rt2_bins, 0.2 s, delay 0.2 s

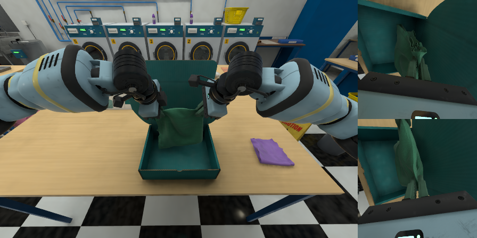R 538 -73 234, 41 34 -85, 90 0 44, 7. L 539 65 229, 43 -18 -88, 90 0 44, 7. Base. Head 0 42. Camera 192 0 512, 74 0 -67, 0 -100 0

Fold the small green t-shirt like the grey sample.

0 133 128 114 130 123 128 240 133 128 114 127 123 128 245 128 128 128 128 128
